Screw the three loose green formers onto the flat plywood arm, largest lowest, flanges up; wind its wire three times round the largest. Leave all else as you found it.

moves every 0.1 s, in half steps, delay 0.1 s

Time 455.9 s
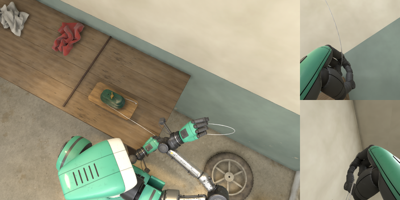C570 R573791336593504537503400501000t517540606i519550607m506545563r490543556l478542551e586832258 L537935343567558547453582467000t517457607i520449608m507455563r490457556l478458551e410921334

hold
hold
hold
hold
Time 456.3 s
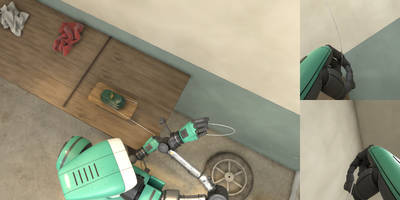C570 R573791336593504537503400501000t517540606i519550607m506545563r490543556l478542551e586832258 L537935343567558547453582467000t517457607i520449608m507455563r490457556l478458551e410921334

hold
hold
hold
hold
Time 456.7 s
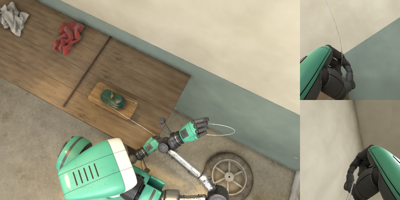C570 R573791336593504537503400501000t517540606i519550607m506545563r490543556l478542551e586832258 L537935343567558547453582467000t517457607i520449608m507455563r490457556l478458551e410921334

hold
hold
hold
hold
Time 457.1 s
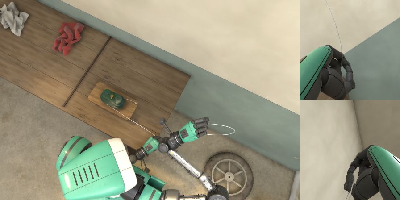C570 R573791336593504537503400501000t517540606i519550607m506545563r490543556l478542551e586832258 L537935343567558547453582467000t517457607i520449608m507455563r490457556l478458551e410921334

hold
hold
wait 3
R504500502500498500500 L510498515
R508502506 L521496530
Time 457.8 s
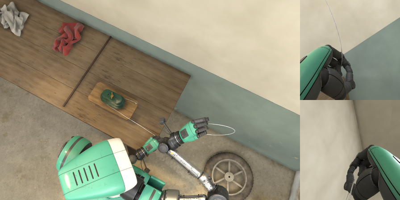C570 R573791336593504538503400501000t517540606i519550607m506545563r490543556l478542551e587832258 L537935344567558547453582467000t517457607i520449608m507455563r490457556l478458551e410921334

R514504509 L532494546
R515506514500502500500 L539492556498498501500
R519504515 L543492571498498504500
R522504516500502500500 L543492579498498504500
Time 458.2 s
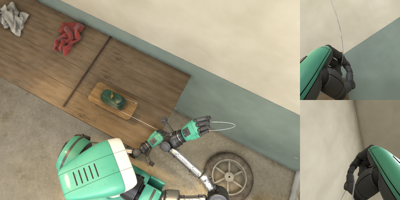C570 R576792339593504537503400501000t517540606i519550607m506545563r490543556l478542551e587833258 L545933356566559547453581466000t517457607i520449608m507455563r490457556l478458551e417920338

R529508517 L539490590498498504500e539482538
R535510522 L536490599495496504500e537478542
R544512526500498500500 L530490604495494504500
R552516529500496500500 L524486604497494505500
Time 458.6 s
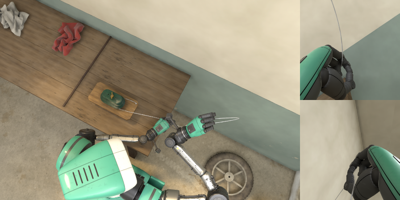C570 R583794343593504537504400502000t517540606i519550607m506545563r490543556l478542551e587836257 L553932377563561548451579462000t517457607i520449608m507455563r490457556l478458551e425916346

R559516528502496499500 L523474599497494505500
R565512526 L528460595497492505500
R565506523500498500500 L532450589497492505500
R565506523e501504483 L531444587497492505500
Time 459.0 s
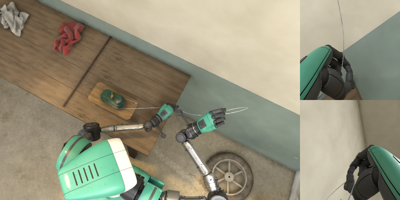C570 R596797349592504539503400501000t517540606i519550607m506545563r490543556l478542551e588840255 L558924398558565549451576458000t517457607i520449608m507455562r490457556l478458551e433909354

R559508522498496501500 L527444588495494507500
R554510525498498504500 L521448594494494505500
R546516531498498507500 L511458597495492504500
R537522536497498505500 L500470601497492503500
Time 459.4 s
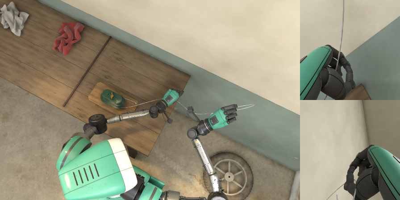C570 R608799355591507540506400503000t517540606i519550607m506545563r490543556l478542551e588840255 L563914417553569549450573453000t517457607i520449608m507455563r490457556l478458551e442898362

R524528537498498504500 L487482604497494503500
R512532535498498504500 L478492602497494503500
R498532528497498505500 L465502600498494501500
R486530523497498505500 L454506596498496501500
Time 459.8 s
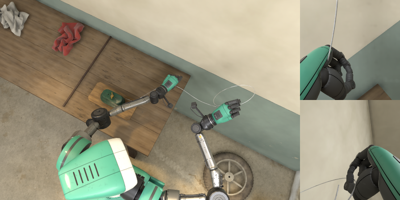C570 R612806362591511541509401505000t517540606i519550607m506545563r490543556l478542551e588841259 L559912439550571550451571449000t517457607i520449608m507455563r490457556l478458551e446889366

R475528514498498504500 L442510591498496504500
R465528512498498504500 L433510585498496504500
R458526507498498504500e499496514 L428512576497496503500
R459522504498498504500e498492513 L429510568498496501500e480474520
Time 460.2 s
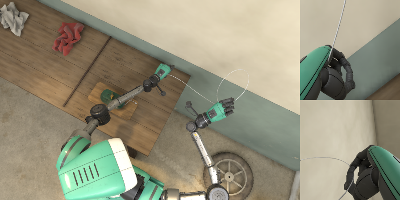C570 R605812365590514542513401506000t517540606i519550607m506545563r490543556l478542551e588841263 L546915458547573550450569447000t517457607i520449608m507455563r490457556l478458551e444884370

R473512502 L453506541e485480516
R490504501 L482502516498498501500e494494508
Le501500502
L502498499500500500500
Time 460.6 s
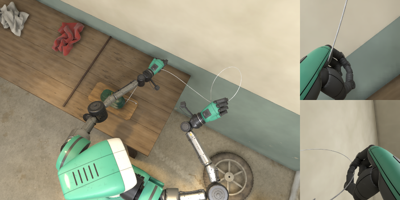C570 R601814366589515543514401507000t517540606i519550607m506545563r490543556l478542551e588841264 L540916463545573550451568445000t517457607i520449608m507455563r490457556l478458551e442881372

hold
hold
L500500500
hold
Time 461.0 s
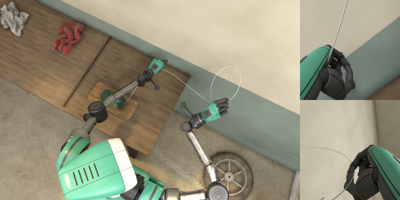C570 R601814366589515543513401507000t517540606i519550607m506545563r490543556l478542551e588841264 L539916463546573551451568446000t517457607i520449608m507455563r490457556l478458551e442882372

R500500500
hold
hold
hold
